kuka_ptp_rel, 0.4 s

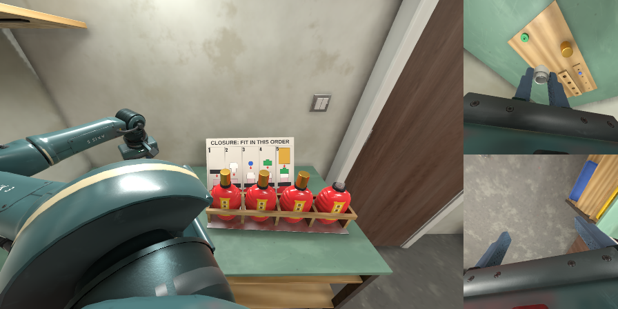R joints -23 125 34 115 -59 82 -140, 377 -299 343, 0 0 -100, 0 100 0, 110. L joints 88 139 -88 109 -101 85 -111, 69 667 225, -4 24 -97, -99 -16 0, 25. Torso joints 444. Base. Head 56 32. Camera 79 74 593, 47 70 -54, 83 -56 0

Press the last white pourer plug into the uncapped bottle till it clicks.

R: PTP_REL {A1 0.15, A2 0.10, A3 0.14, A4 -0.17, A5 0.23, A6 0.26, A7 -0.07}
L: PTP_REL {A1 -1.95, A2 -6.47, A3 7.71, A4 10.22, A5 3.04, A6 6.99, A7 11.20}
L: GRIP(21.2)
SET_torso({t1 -2.0})
